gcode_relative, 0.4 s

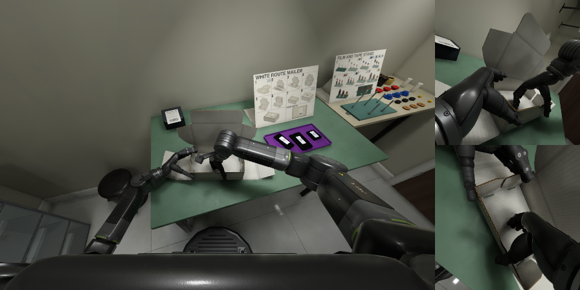R 381 -9 37, -36 -21 -91, 78 46 -42, 83, tips 14 -2 124, 21 97 124, 4 97 125, -12 97 122, -27 95 107. L 407 107 77, 3 -96 -26, -95 5 -30, 96, tips 15 15 122, 21 -107 124, 4 -107 125, -11 -110 120, -28 -105 102. Base. Head 0 52. Camera 64 0 644, 62 0 -79, 0 -100 0

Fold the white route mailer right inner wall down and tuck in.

T1 G91 G1 X1.0 Y0.5 Z40.0 A0.0 B0.0 C0.0 S88.9
T1 M100 (thumb) 0.7 -1.9 -0.1
T1 M100 (index) 0.2 -2.2 2.1
T1 M100 (middle) 0.1 -1.5 0.5
T2 G91 G1 X0.8 Y0.3 Z-0.5
T2 M100 (thumb) 0.6 -1.2 0.3
T2 M100 (ring) -1.9 1.8 -0.5
